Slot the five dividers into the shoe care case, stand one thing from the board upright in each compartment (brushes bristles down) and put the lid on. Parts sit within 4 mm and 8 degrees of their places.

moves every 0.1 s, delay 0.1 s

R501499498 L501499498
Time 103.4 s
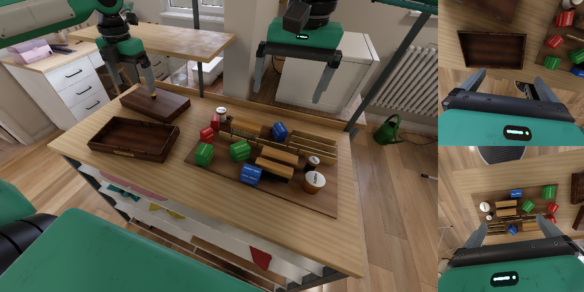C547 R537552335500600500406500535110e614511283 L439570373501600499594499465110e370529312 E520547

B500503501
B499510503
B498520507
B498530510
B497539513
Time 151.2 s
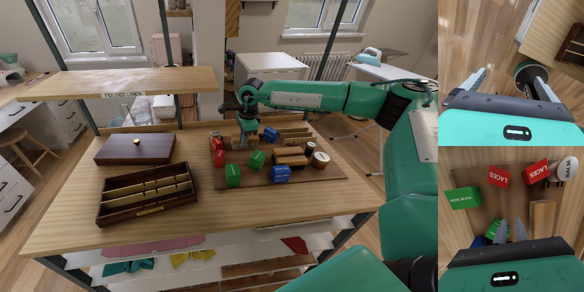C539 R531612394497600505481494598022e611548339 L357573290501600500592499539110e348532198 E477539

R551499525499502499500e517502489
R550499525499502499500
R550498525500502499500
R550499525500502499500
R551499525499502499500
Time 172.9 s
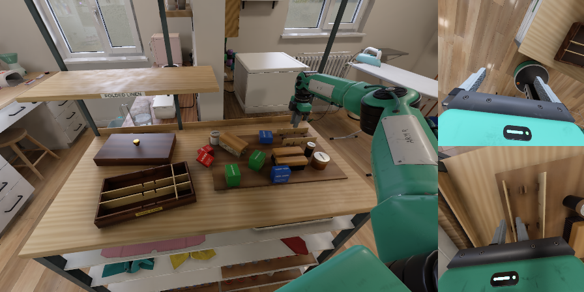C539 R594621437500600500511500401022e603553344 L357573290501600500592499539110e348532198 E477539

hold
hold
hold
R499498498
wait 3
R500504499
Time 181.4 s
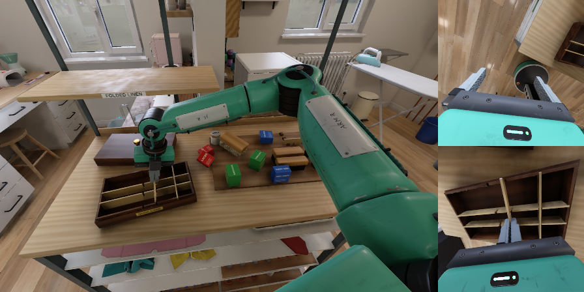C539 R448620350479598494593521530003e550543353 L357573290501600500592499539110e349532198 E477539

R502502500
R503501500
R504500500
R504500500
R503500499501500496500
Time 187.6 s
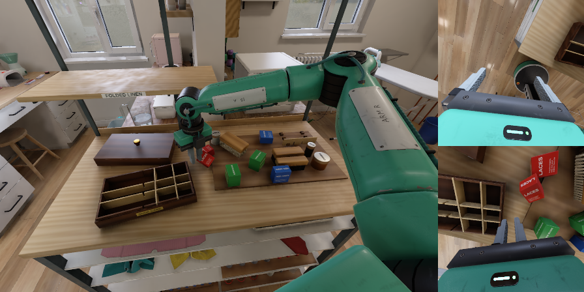C539 R487610367500600501578499562016e578536350 L357573290501600500592499539110e348532198 E477539

R553500523500486500503
R552499522500485500500e539506489
R552499522500485500500e538505487
R552499523500486499500
R553500523500486499500
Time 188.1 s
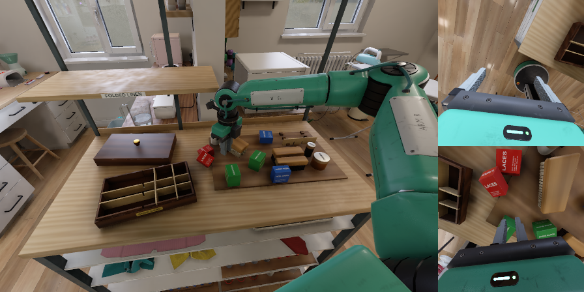C539 R514610379500600501560499580019e600540344 L357573290501600500592499539110e348532198 E477539

R552500523500486500500
R552499523500486500503
R552499523500486500500e526506485
R552500523500485500500e521505487
R551499523501485500500e520506487
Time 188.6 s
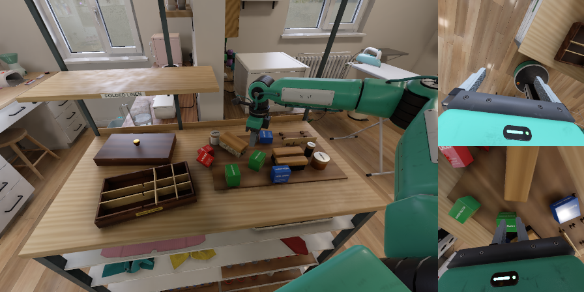C539 R541611392500600500537500593022e616544335 L357573290501600500592499539110e348532198 E477539

R552499523501486499500e518508488
R552499523501486499500e515506489
R552500523500486500500e512505491
R551499523500486500500e510504492
R551500523501486499500
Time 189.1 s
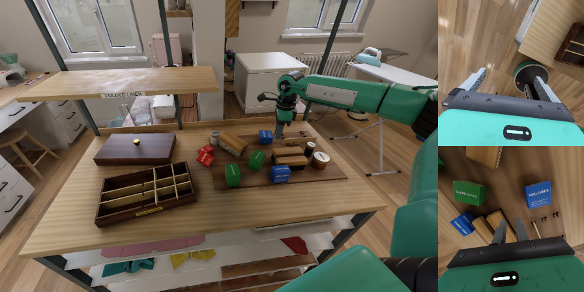C539 R568611404500600500512500599022e624548329 L357573290501600500592499539110e348532198 E477539

R550500522501486499500
R546501521500487499500
R541502518500489500500
R534503515501492500500
R527504512501495500500
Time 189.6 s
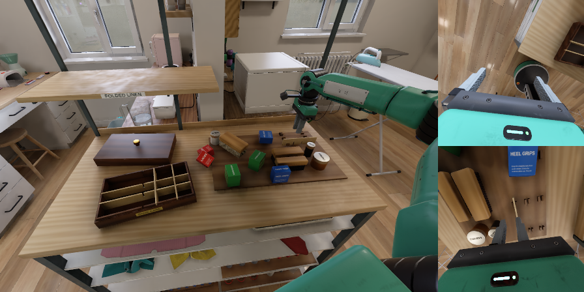C539 R591612414500600499491501600022e626550328 L357573290501600500592499539110e348532198 E477539

R519505508
R510506504501499499500
R503505501
hold
R500500499500500500500
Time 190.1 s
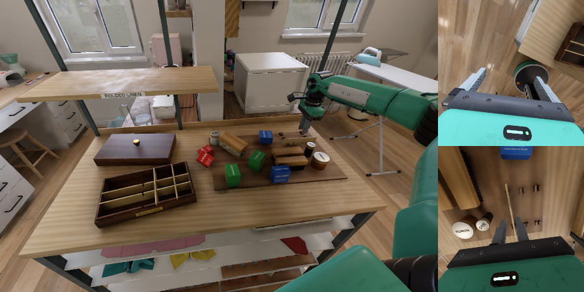C539 R596615417501600500489500599022e626552328 L357573290501600500592499539110e348532198 E477539

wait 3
R500498498
R499498498
hold
hold
R499499499
hold
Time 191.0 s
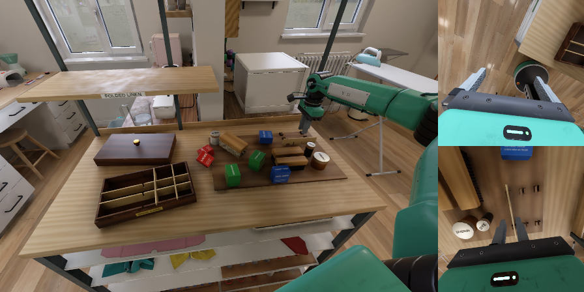C539 R596615417500600500489500599022e626552328 L357573290501600500592499539110e348532198 E477539

hold
R500503498
R500509499
R500517499e495502506
R500524500500501500500
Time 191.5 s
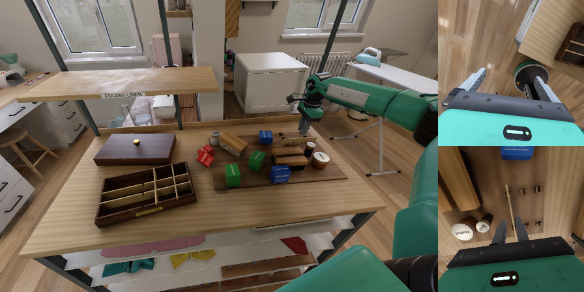C539 R596618417500600500489500599022e626552329 L357573290501600500592499539110e348532198 E477539

R500525500
R500522499
R500515499
R500510499
R500505499
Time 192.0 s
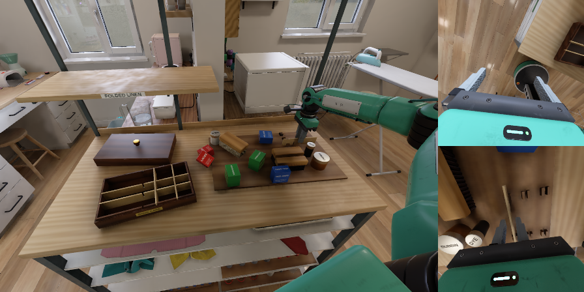C539 R596629417501600500490500599022e624555330 L357573290501600500592499539110e348532198 E477539

hold
hold
R500499499500500500478
hold
hold
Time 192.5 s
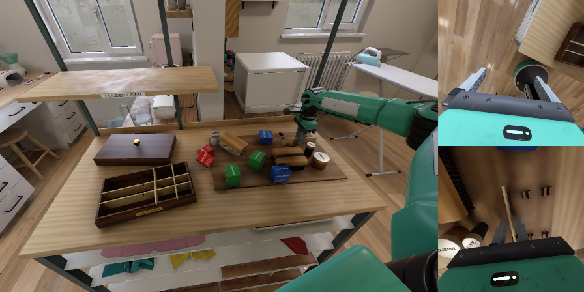C539 R596630417501600500490500599007e624555330 L357573290501600500592499539110e348532198 E477539

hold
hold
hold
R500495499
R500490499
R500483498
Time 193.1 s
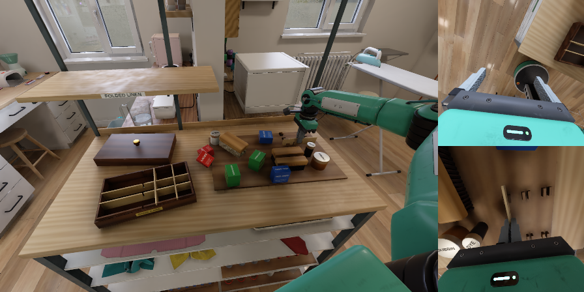C539 R596629417500600500490500599003e624555330 L357573290501600500592499539110e348532198 E477539

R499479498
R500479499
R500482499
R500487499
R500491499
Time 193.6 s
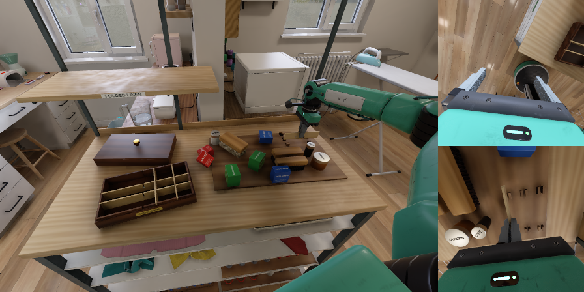C539 R596620417500600500490500599003e625553329 L357573290501600500592499539110e348532198 E477539

R500495499
hold
hold
hold
R501493498
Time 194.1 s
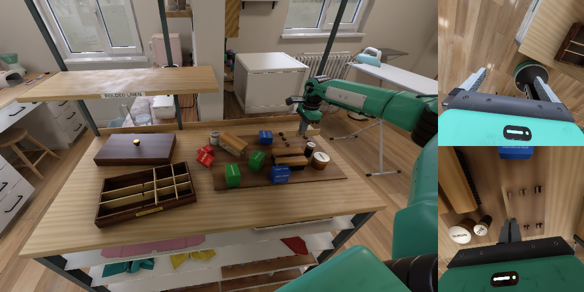C539 R595619417500600500490500599003e625553329 L357573290501600500592499539110e348532198 E477539

R500486497
R491478493500498500500
R480475489500496500500e499489499
R465478483501491500500
R454484478502486501500
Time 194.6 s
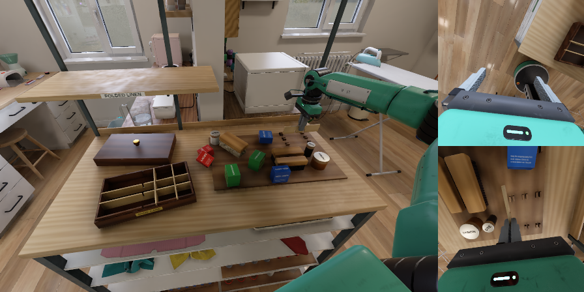C539 R588609413500600501484499599003e626549328 L357573290501600500592499539110e348532198 E477539

R448491475502482501500
R447495475502482501500
R446498474501482501500e491494507
R446499474501482502500
R446498475501482502500
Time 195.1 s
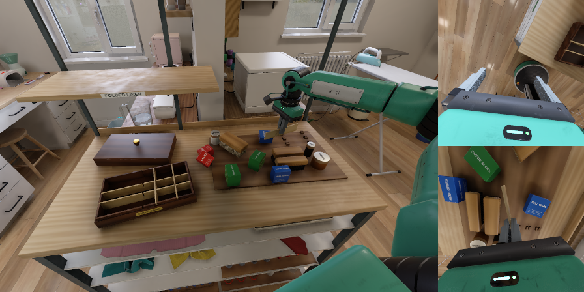C539 R560607401499600504453496588003e624547329 L357573290501600500592499539110e348531198 E477539

R446499475502482502500
R446499475502482502500
R447499475502482502500e479493515
R447499475501482502500e476491516
R447499475501482502500
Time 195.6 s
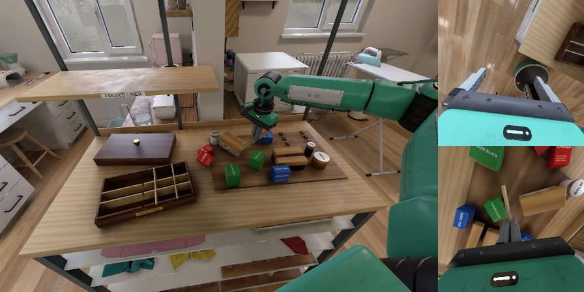C539 R532607389494600506427492568003e615544336 L357573290501600500592499539110e348532198 E477539

R446499475501482502500
R447499475501482502500
R447499475501482503500e466495517
R447499475501481503500e464493516
R447498475501482503500
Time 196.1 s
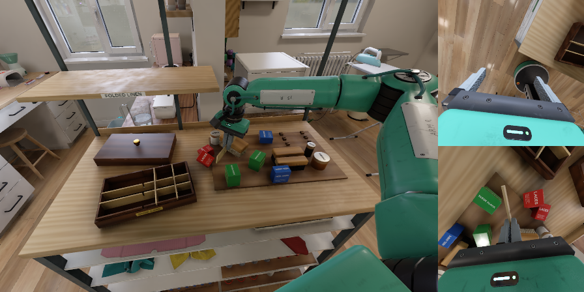C539 R504607376489599505409488541003e599541345 L357573290501600500592499539110e348532198 E477539

R447498475501482502500
R447499475501482503500
R447499475501482503500
R447499475501482503500e455499510
R448499475500482502500
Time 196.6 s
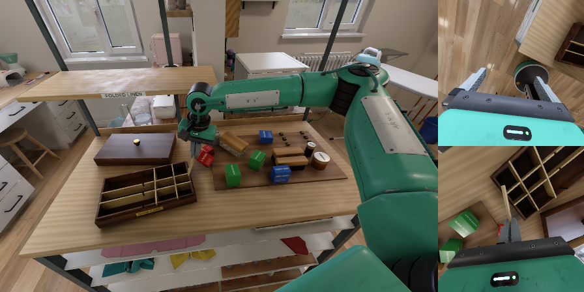C539 R475607363484599502402484509003e577541351 L357573290501600500592499539110e348532198 E477539

R447499475500482503500
R448500475500482503500
R449502475500483503500
R451505476500484503500e452507500
R457509479500487502500
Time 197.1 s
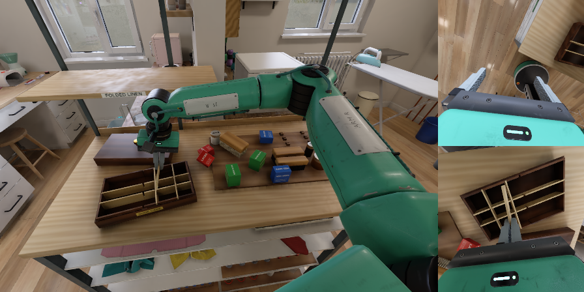C539 R448608350480598496404480479003e552543353 L357573290501600500592499539110e349532198 E477539

R466513483500491502500
R480518490500495501500
R493520496
R500517499
R501510499
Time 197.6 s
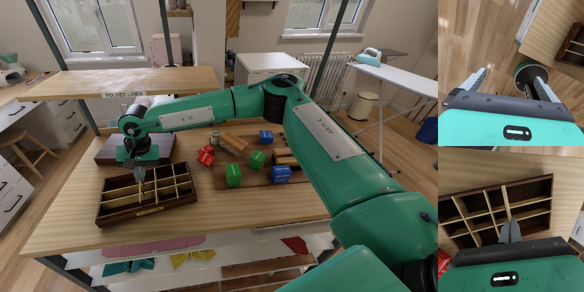C539 R438617346480598494407479470003e542549353 L357573290501600500592499539110e349531198 E477539

R501505499
R501502499
hold
R502499500
hold
hold
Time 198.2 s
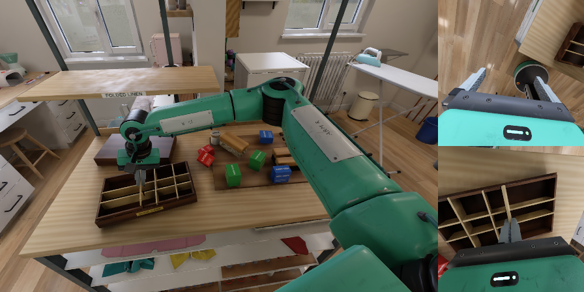C539 R438619346480598494407479470003e542550353 L357573290501600500592499539110e349532198 E477539

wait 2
R502499500
R503500500
hold
R502499499
hold
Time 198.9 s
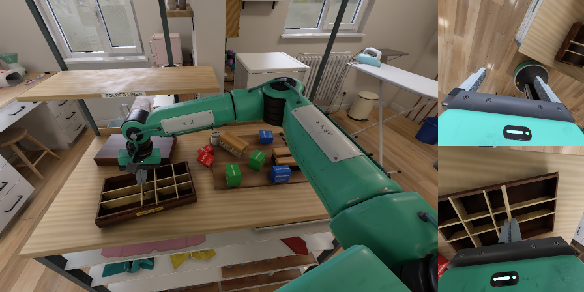C539 R438619346480598494407479470003e542550353 L357573290501600500592499539110e349532198 E477539

hold
R501500500
R501503500
R501505500500499501500
R501504500
R501502500
R502501500
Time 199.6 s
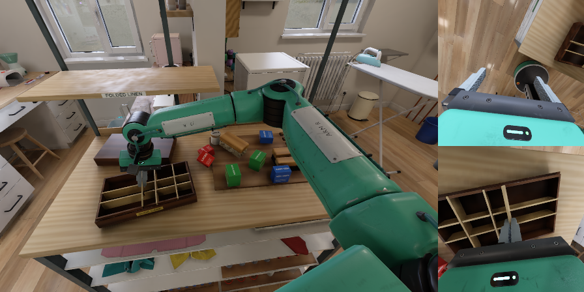C539 R438621346479598494407478469003e542551353 L357573290501600500592499539110e349532198 E477539

R503501500
R504501500
R505501500
R503501499501500496500
R501501499502500492500
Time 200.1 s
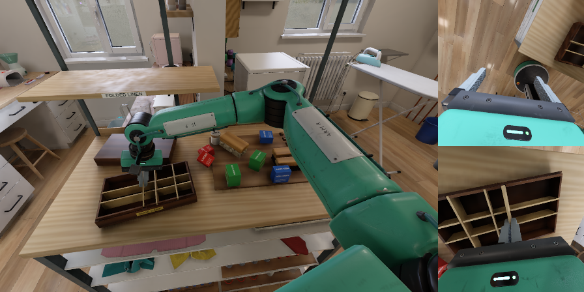C539 R439621347479598494407478470003e542551353 L357573290501600500592499539110e349532198 E477539

R500501499504500490500
R500501499504500490500
R500501499504500490500
R500501499503500491500
R500500500502500494500
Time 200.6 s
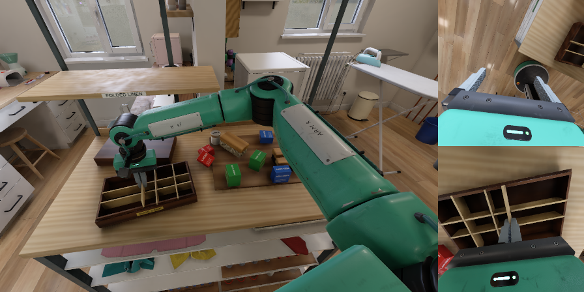C539 R438622346497600499405497469003e531548350 L357573290501600500592499539110e349531198 E477539

hold
hold
hold
R501499500501500501500
R500499501502500501500
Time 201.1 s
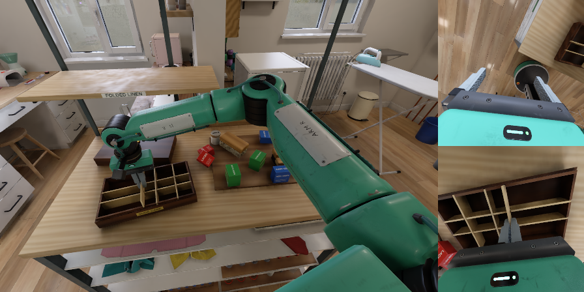C539 R438622346500600500405501469003e530547350 L357573290501600500592499539110e349531198 E477539

R501500501503500501500
R501500500503500501500
R502500498
R502500496e498497499
R502501496
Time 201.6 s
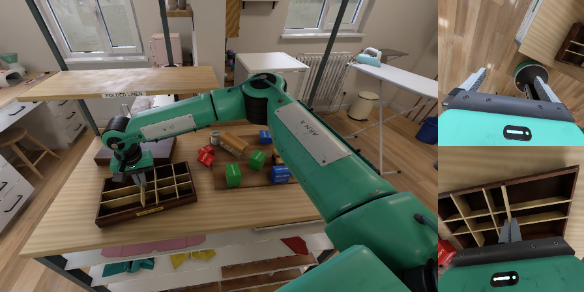C539 R438623346499600504405501469003e530546350 L357573290501600500592499539110e349531198 E477539

R502501498498500499500
R501503499496500499500
R501504500497500499500
R501505500
R502505499500500500500
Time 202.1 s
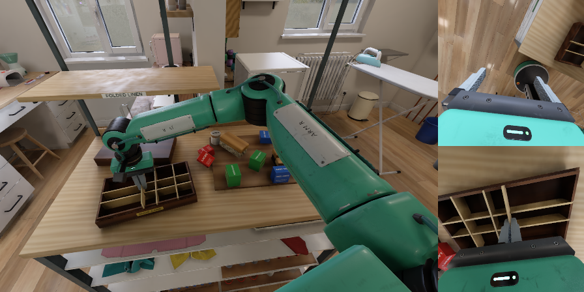C539 R438625346501600501405501469003e529548349 L357574290501600500592499539110e349532198 E477539

R502505499
R501504499
R501505499
R501505499
R501505499
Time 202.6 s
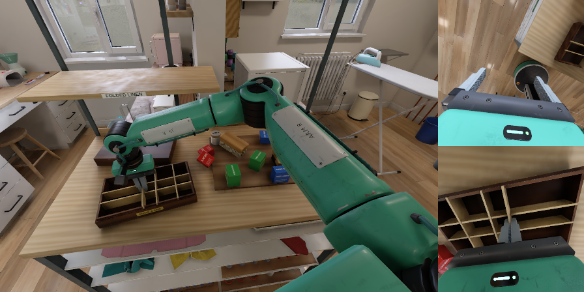C539 R438627346501600501405501469003e529550350 L357574290501600500592499539110e349532198 E477539

R501505499
R502504499
R501502499
R501501499
R501500499
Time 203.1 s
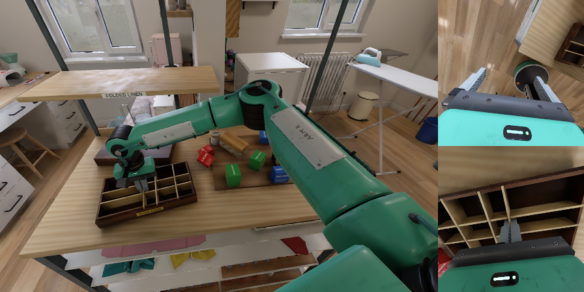C539 R438630346501600501405501469003e528551350 L357574290501600500592499539110e349532198 E477539

hold
hold
R501500500500500500510
hold
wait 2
R502496499
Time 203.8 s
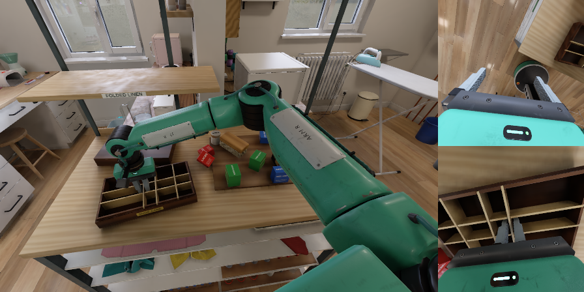C539 R438630346501600500405501469013e528551350 L357574290501600500592499539110e349532198 E477539

R503489498
R503482498500501501500
R503476500500504501500
R504476502500509501500
R505480503500514502500
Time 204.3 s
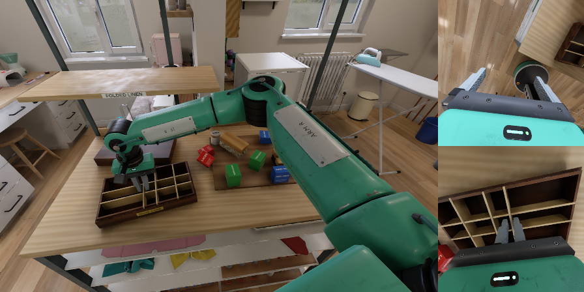C539 R439623346500600501404500473013e531546350 L357574290501600500592499539110e349532198 E477539

R506486504501517503503
R507489505501519504500
R508489506501519504503
R509490507501519503500
R510491508501519503505
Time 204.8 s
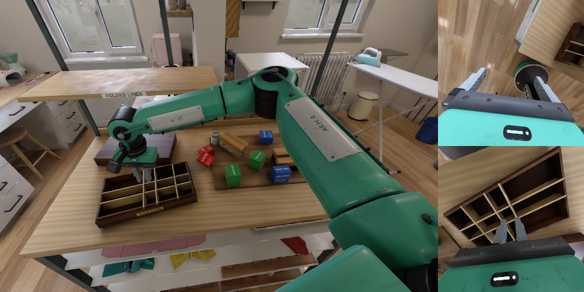C539 R441616348494600503400494504019e537542351 L357574290501600500592499539110e349532198 E477539

R510493508501519503500e510490500
R511493508502519503504e510490500
R511493508502519503500
R511494508502519502505
R512495509502519502500
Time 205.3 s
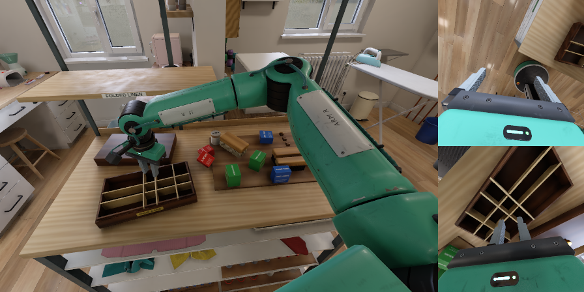C539 R446613353491599508408488538033e543538351 L357574290501600500592499539110e349532198 E477539

R512495509503518502505
R512495509503518502500
R512496509503519502505
R512497509503519502500
R512497509503519502505
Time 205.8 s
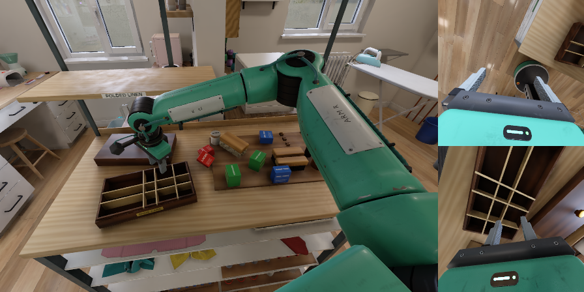C539 R452611358491598516426483565043e548534351 L357574290501600500592499539110e348532198 E477539

R513497510503519501500
R513498510503519501503
R513498509504519501500
R513498509504519500503
R513498509503519500500e500494498
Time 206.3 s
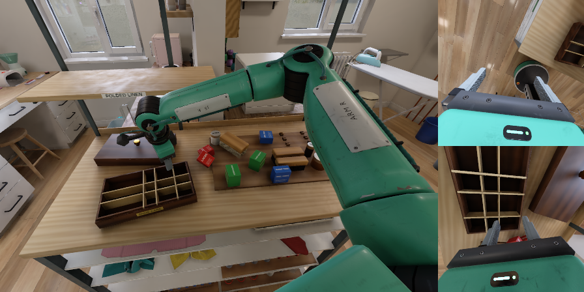C539 R458610363496597525453476585054e550532350 L357574290501600500592499539110e348532198 E477539

R513499509503519500500e498494498
R514499509504518500500e498495498
R514498509504518499500
R514499509503519499500
R513498509503519499500
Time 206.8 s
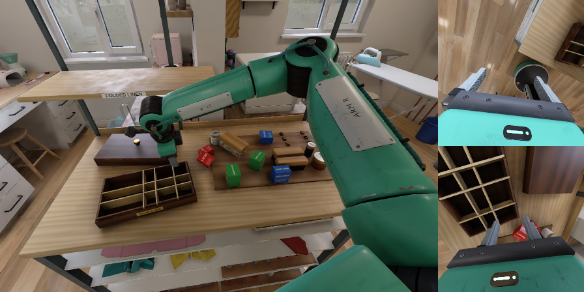C539 R464609368506595530484471594054e550528349 L357573290501600500592499539110e348532198 E477539

R514499509504519499500
R514498509504519499500
R514498509503519499500
R514498508503519498500
R514499508503519498500
